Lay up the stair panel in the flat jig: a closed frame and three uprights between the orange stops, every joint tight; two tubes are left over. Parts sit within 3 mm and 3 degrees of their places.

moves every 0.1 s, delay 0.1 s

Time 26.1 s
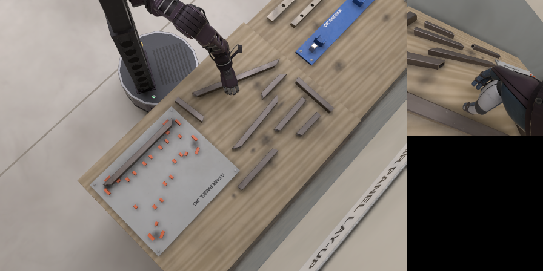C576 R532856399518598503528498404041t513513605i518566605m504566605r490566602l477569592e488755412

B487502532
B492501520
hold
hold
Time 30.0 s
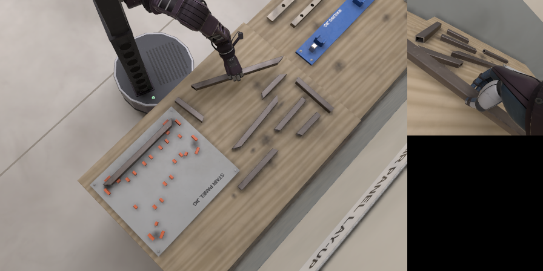C576 R535855410517598504537497407020t514523605i518555605m503555605r489554603l477554592e489754417

R499497501
Rt500526490i499486495r501495498
B500499499
B501496493
B503490482
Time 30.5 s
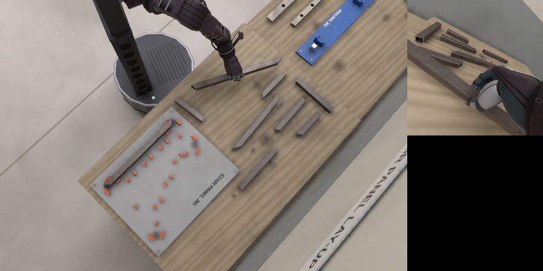C576 R535855410517598504537497407020t514523605i518555605m503555605r490554602l477554592e489754417

B505482469
B506474457
Rt499526490r500497499 B507468447
B509463438
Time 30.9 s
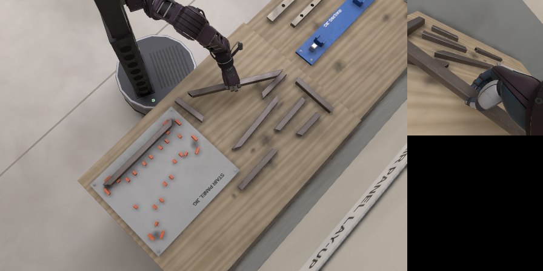C576 R532855395517598502529497404020t514523605i518555605m503555605r490554602l477553592e487754405

B510458430
B509456427
B509455426
B509455425
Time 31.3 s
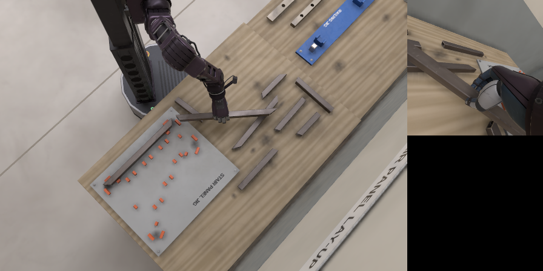C576 R522855363517598499512497401020t513523605i518555605m503555605r490554602l477554592e477754379

B509457427
B509461433
B508464439
B507469449
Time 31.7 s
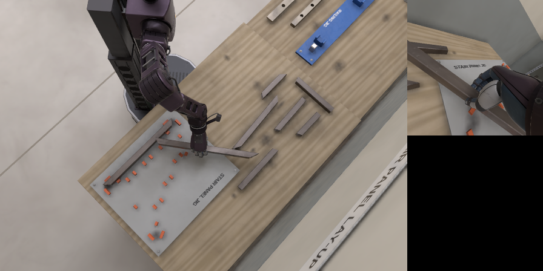C576 R497855324517598495487498401020t513523605i518555605m503555605r490554602l477554592e460754353

B506476460
B504483471
B502491484
hold
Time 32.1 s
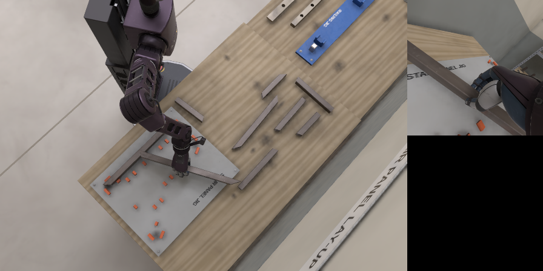C576 R481855306516598493474498403020t513523605i518555605m503555605r490554602l477554592e448754340

hold
hold
hold
hold
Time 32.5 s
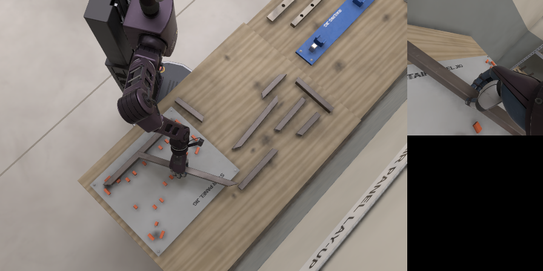C576 R480855306516598493474497404020t513523605i518555605m503555605r490554602l477554592e447754339

hold
hold
R500494501500502500500
R499491500500504500500e496499502
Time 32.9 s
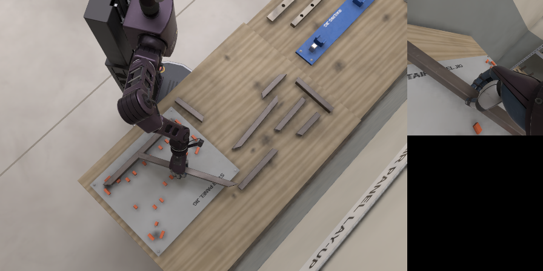C576 R479855305516598493474497404020t513523605i518555605m503555605r490554602l477554592e447754339

R498490499500508500500e492501500
R497492498500512500500
R496493496500516500500
R496494495500519500500
